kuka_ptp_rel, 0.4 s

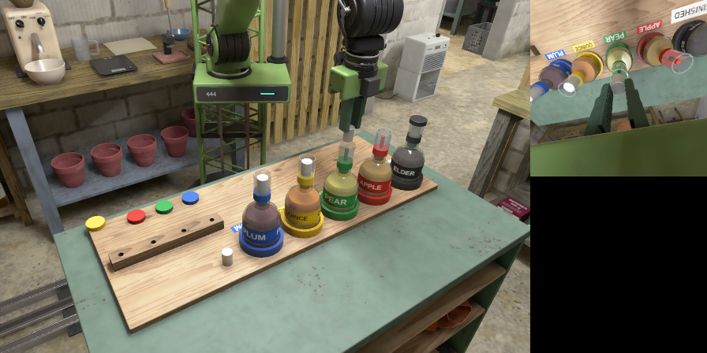R joints -19 33 97 0 50 -10, 815 264 228, 0 -1 -100, -49 87 0, 21. Torso joints 649. Base. Camera 1564 29 638, -82 6 -58, 6 100 2

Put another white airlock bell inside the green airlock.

PTP_REL {A1 -0.05, A2 0.08, A3 0.04, A4 0.00, A5 -0.13, A6 0.05}
GRIP(0.2)
